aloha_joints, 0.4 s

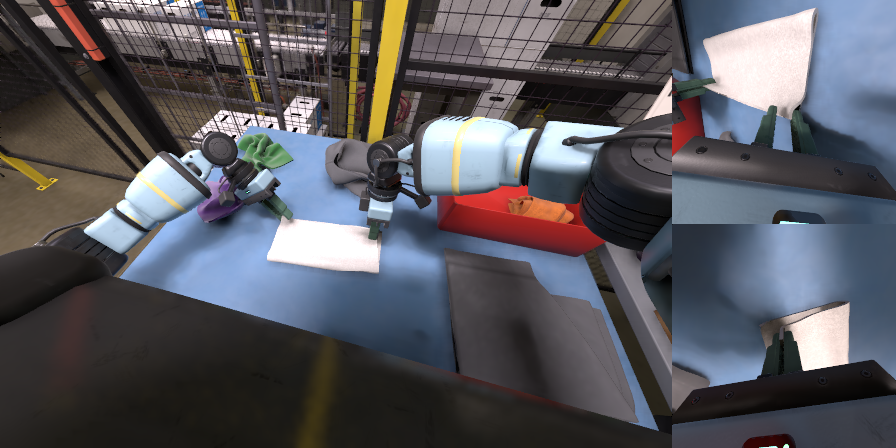R joints 123 1 -121 69 -60 70 -35, 507 4 27, -21 0 -98, -98 -6 21, 3. L joints 64 45 -35 91 93 -88 -158, 500 239 34, -10 -62 -78, 8 78 -63, 21. Torso joints 406. Base. Head 14 54. Camera 184 18 501, 56 14 -81, 25 -97 0
[1.125, 0.789, -0.618, 1.586, 1.616, -1.539, -2.765, 0.19, 2.143, 0.015, -2.112, 1.211, -1.054, 1.218, -0.618, 0.03, 0.406, 0.000, 0.000, 0.000, 0.251, 0.951]

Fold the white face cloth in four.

[1.169, 0.810, -0.648, 1.642, 1.551, -1.577, -2.633, 0.25, 2.156, 0.020, -2.118, 1.237, -1.075, 1.189, -0.597, 0.16, 0.406, 0.000, 0.000, 0.000, 0.251, 0.951]
